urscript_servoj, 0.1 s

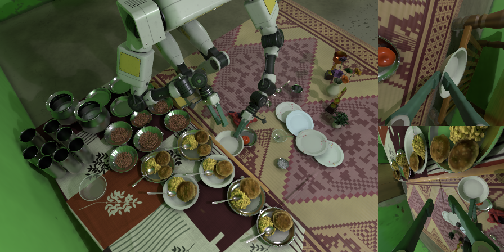R joints 55 23 -36 135 -20 -93 -32, 595 -154 485, 65 6 -76, -76 -6 -65, 41. L joints 73 20 -65 71 -30 -9 -69, 585 -19 201, 19 -71 -68, 16 -66 73, 2. Torso joints 34. Camera 1131 -619 1620, -46 24 -85, 55 83 -6
servoj([0.9586, 0.3989, -0.6299, 2.3496, -0.3554, -1.6254, -0.5527]) # right
rq_move(171) # right
servoj([1.2736, 0.3465, -1.1265, 1.2466, -0.5281, -0.1505, -1.2092]) # left
rq_move(250) # left
set_torso([0.034])

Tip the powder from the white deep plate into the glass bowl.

servoj([0.9589, 0.3986, -0.6302, 2.3498, -0.3555, -1.6267, -0.5526]) # right
servoj([1.3320, 0.3881, -1.0920, 1.3304, -0.6227, -0.1681, -1.1348]) # left
rq_move(255) # left
